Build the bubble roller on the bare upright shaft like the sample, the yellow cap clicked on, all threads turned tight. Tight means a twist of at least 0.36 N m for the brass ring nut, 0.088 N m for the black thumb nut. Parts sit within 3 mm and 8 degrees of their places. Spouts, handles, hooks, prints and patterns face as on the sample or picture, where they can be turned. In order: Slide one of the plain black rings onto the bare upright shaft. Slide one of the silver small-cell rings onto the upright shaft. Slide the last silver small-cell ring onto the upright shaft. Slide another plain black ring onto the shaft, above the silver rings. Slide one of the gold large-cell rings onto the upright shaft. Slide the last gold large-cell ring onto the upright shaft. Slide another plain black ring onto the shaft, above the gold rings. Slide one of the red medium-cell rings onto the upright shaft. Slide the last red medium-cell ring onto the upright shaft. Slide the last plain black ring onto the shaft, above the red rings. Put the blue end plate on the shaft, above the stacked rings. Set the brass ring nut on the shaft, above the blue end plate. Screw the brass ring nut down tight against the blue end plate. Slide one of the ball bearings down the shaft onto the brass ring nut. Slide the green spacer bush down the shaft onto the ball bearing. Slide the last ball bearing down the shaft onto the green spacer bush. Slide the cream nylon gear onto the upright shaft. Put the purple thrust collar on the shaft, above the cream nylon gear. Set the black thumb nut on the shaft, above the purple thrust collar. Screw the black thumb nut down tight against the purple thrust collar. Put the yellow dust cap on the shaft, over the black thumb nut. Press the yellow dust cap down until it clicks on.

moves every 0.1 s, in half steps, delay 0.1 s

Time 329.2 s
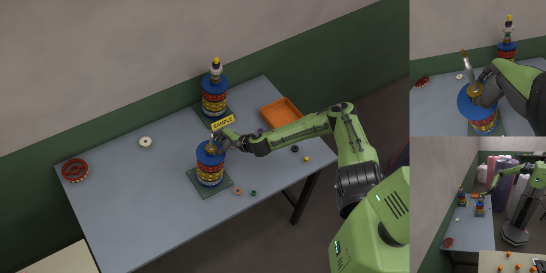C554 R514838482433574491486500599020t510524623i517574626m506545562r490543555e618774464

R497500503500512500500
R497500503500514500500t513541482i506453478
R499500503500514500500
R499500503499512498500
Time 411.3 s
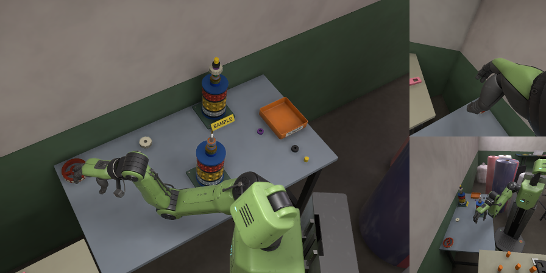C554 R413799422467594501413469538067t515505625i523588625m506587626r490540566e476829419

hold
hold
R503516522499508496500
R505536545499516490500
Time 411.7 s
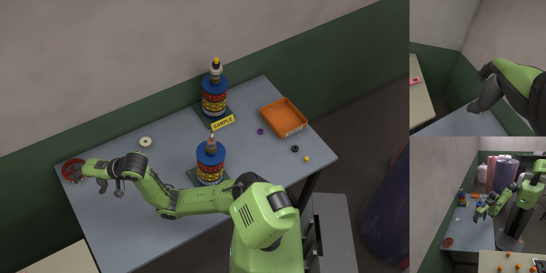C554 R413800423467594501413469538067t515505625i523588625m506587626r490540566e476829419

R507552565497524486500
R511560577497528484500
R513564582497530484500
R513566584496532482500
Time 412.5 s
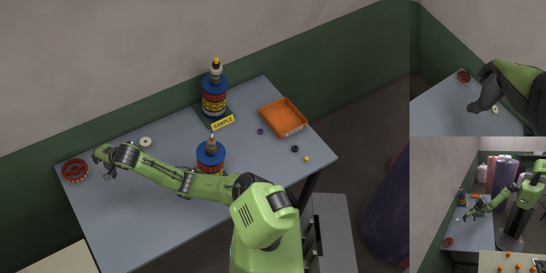C554 R419826456492600505432491572067t515505625i523588625m506587626r490540566e490833439

R517566583497530484500
R517564583497530484500
R518566585495530485500
R518566585495530485500
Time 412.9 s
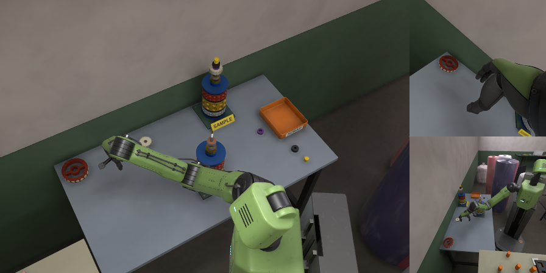C554 R423841474506600502450501586067t515505625i523588625m506587626r490540566e495832447

R522564583495528485500
R525564582496528487500
R530564583494528489500
R534564582494528489500
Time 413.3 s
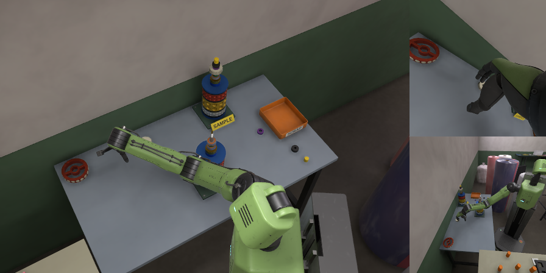C554 R428856492516599494471510595067t515505625i523588625m506587626r490540566e496828452

R539562578497526492500
R544560576501524496500
R548560575504524499500
R546558569506522504500
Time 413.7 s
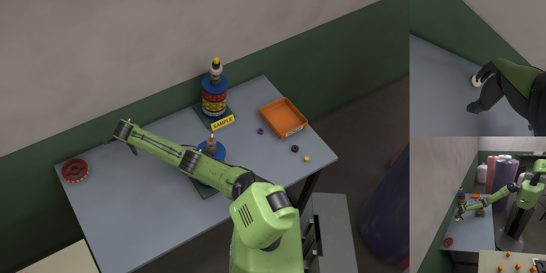C554 R437869509520597488490514599067t515505625i523588625m506587626r490540566e496823456

R536552557510516509500
R524542540512510511500
R513522519509506508500
R504506505
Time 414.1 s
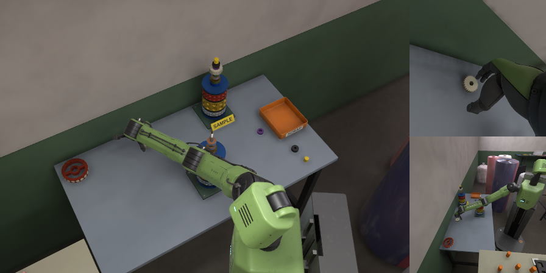C554 R444880520513599492501507600067t515505625i523588625m506587626r490540566e499823458

R500498500
hold
hold
hold
R499502515504500507500
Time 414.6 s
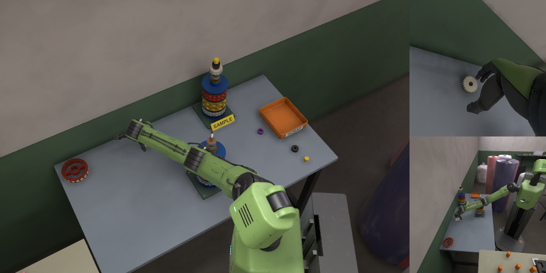C554 R444880521512599493501507600067t515505625i523588625m506587626r490540566e500824458

R498508532508500512500
R499522536509500514500
R499534530507498515500
R499538515506496511500
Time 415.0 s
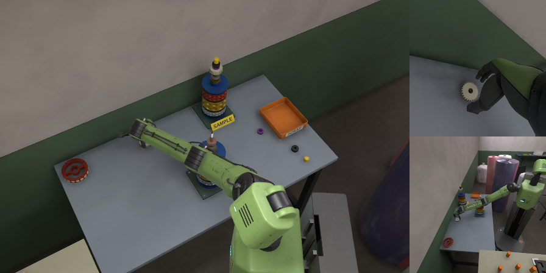C554 R443884527504600499501501600067t515505625i523588625m506587626r490540566e501823459

R499536504502494506500
R500530500501492502500
R500522500500492500500
R502512499
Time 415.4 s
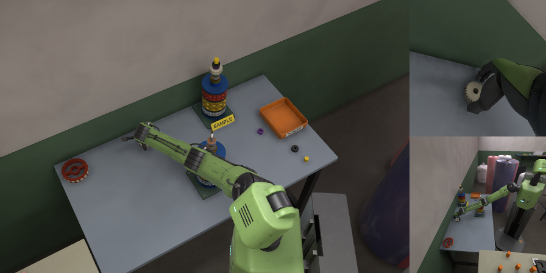C554 R443891529500600500496500600067t515505625i523588625m506587626r490540566e501824458

hold
hold
R500500500
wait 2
Rt500504500i500496500m500496500
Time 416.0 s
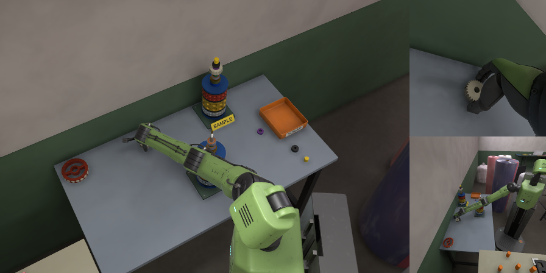C554 R443892529500600500495500600067t515505625i523588625m506587626r490540566e500824458

Rt500512500i500488500m500488500
Ri500488500m500488500
Rt500511500i500489500m500493500
Rt500502499i500499499m500499499
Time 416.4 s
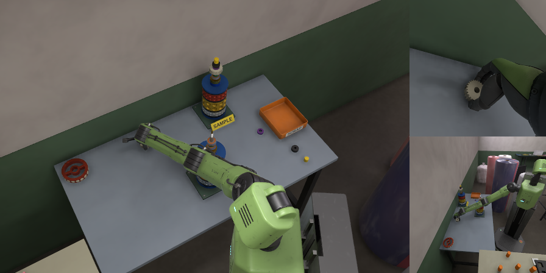C554 R443892529500600500495500600050t515513625i524578626m506578626r490540566e500824458

Rt501511498i500496499m500495498r500500498
Rt502520497i499492499m500491497r500500497
Rt501521497i499490499m500490498r500500497
R500496500t501522496i499488498m500488497r500500497
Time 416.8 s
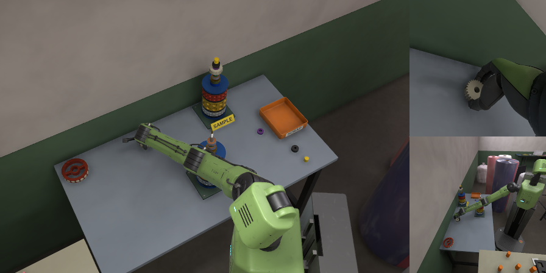C554 R443892529500600500495500600048t515514624i524578625m506578625r490540564e500824458

R500482500500504500500t501522496r500500497
R497466499500508500500i499488498r500500497
R487444492499506496500r500500497
R473428482498500494500
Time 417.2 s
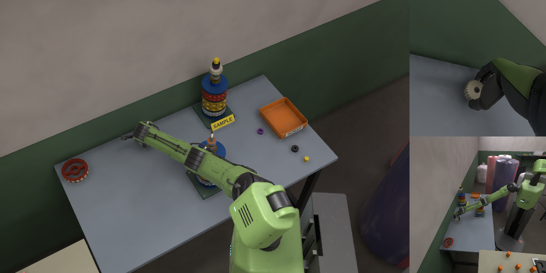C554 R443887528501600500499500600048t515514624i524578625m506577625r490540560e501824459

R456424468497492497500r500501497
R443426456495488497500
R440428446496484499500
R441430444499484503500t502523496r500501499
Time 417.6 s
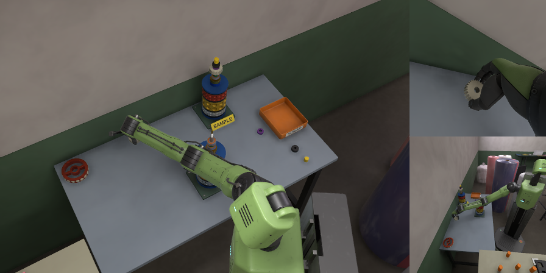C554 R432871521503600497492503600048t515514624i524578625m506577625r490541557e498821458

R444432441499482504500
R447430437499482504500
R455428435502482506500
R458428432503480508500
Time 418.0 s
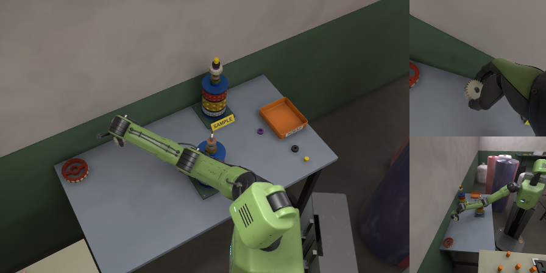C554 R421855508500600498479502598048t515514624i524578625m506577625r490542556e494821455

R463428428502480506500
R468428429502480506500
R469428426502480506500
R473426427500478506500
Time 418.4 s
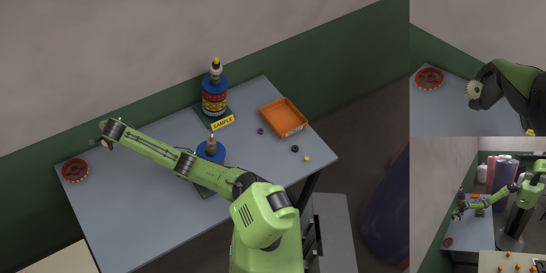C554 R413840492495600500464499593048t515514624i524578625m506577625r490542556e491822452

R473424425500478506500
R473426427499478504500
R473426427499476504500
R473426427499476504500
